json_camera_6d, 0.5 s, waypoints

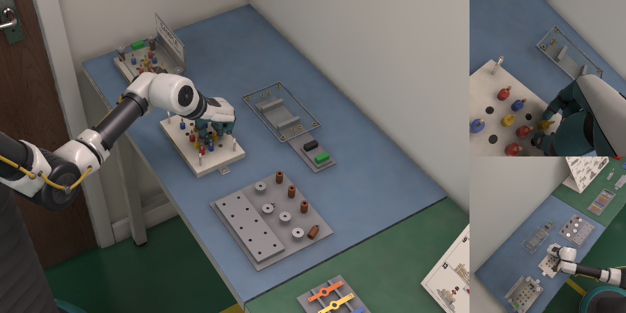R -47 -51 1558, 1 68 74, 81 -43 39, 10, tips 15 30 124, 15 64 125, 7 45 64, -10 42 57, -22 41 51. Base. Camera 1145, -1 -68 -74
{"arm": {"position": [-0.047, -0.051, 1.558], "rotation": [-0.580, -0.598, 0.553, 0.814, -0.431, 0.389], "gripper": 0.010, "thumb": [0.015, 0.030, 0.124], "index": [0.015, 0.064, 0.125], "middle": [0.007, 0.045, 0.064], "ring": [-0.010, 0.042, 0.057], "little": [-0.022, 0.041, 0.051]}, "base": [0.000, 0.000, 0.000]}

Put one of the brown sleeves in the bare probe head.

{"arm": {"position": [-0.046, -0.065, 1.540], "rotation": [-0.584, -0.596, 0.551, 0.812, -0.433, 0.392], "gripper": 0.014, "thumb": [0.015, 0.027, 0.124], "index": [0.015, 0.067, 0.125], "middle": [0.006, 0.044, 0.072], "ring": [-0.010, 0.041, 0.065], "little": [-0.021, 0.039, 0.059]}, "base": [0.000, 0.000, 0.000]}
